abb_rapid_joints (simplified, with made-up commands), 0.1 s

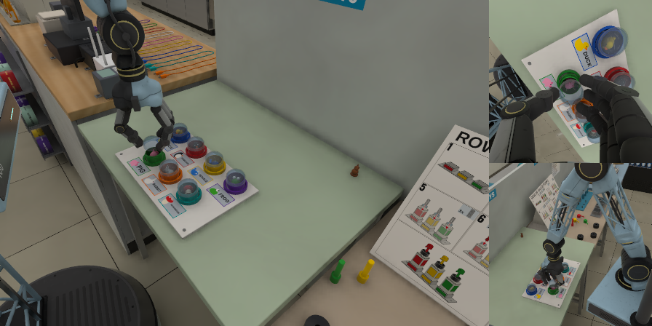R joints -27 23 -11 142 14 13 18, 444 113 82, 3 -1 -100, 97 -24 3, 44, tips 0 -33 176, 30 24 177, 0 34 179, -30 23 177. Torso joints 531. Base. Camera 381 -567 548, 35 67 -65, 90 -44 2
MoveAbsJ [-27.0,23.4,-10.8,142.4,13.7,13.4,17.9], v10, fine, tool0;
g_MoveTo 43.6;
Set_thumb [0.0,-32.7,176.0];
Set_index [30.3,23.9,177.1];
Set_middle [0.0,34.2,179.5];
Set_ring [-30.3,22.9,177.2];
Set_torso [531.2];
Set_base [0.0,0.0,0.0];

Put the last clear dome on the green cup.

MoveAbsJ [-26.5,23.7,-10.3,142.4,13.9,12.9,17.6], v20, fine, tool0;
g_MoveTo 28.7;
Set_thumb [0.0,-26.5,174.4];
Set_index [30.3,24.3,177.2];
Set_middle [0.0,23.4,177.0];
Set_ring [-30.3,23.2,177.3];
Set_base [0.1,0.0,0.0];
